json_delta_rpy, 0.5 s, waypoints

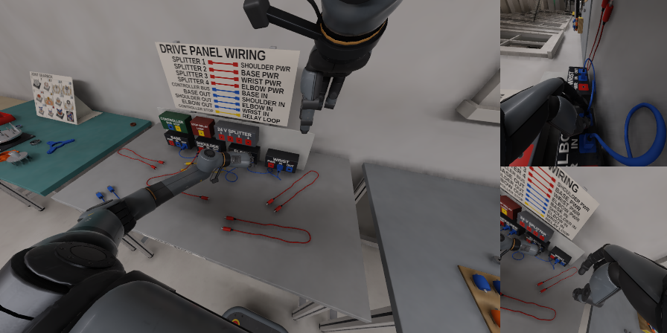R 437 28 443, 0 0 -100, 100 0 0, 16, tips 17 24 124, 26 69 125, 6 44 75, -13 40 67. L 681 240 50, 77 -5 -64, -13 96 -24, 1, tips 14 -35 123, 25 -60 125, 6 -45 64, -14 -43 57. Base. Head 20 44. Camera 128 29 598, 67 25 -70, 35 -94 0

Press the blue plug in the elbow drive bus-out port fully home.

{"right": {"position": {"x": -0.2, "y": 1.3, "z": -0.2}, "thumb": {"thumb_x": 0.0, "thumb_y": 0.1, "thumb_z": 0.0}, "index": {"index_x": -0.1, "index_y": 0.3, "index_z": 0.1}, "middle": {"middle_x": 0.0, "middle_y": 0.0, "middle_z": 0.1}, "ring": {"ring_x": 0.0, "ring_y": 0.0, "ring_z": 0.1}}, "left": {"position": {"x": -18.3, "y": 1.0, "z": 16.2}, "rotation": {"roll": 0.2, "pitch": -0.1, "yaw": -0.1}, "grip": 0.11, "thumb": {"thumb_x": 1.0, "thumb_y": 6.8, "thumb_z": 0.2}, "index": {"index_x": 0.2, "index_y": -6.4, "index_z": 0.3}, "middle": {"middle_x": 0.0, "middle_y": 0.5, "middle_z": 3.0}, "ring": {"ring_x": 0.0, "ring_y": 1.0, "ring_z": 2.5}}}
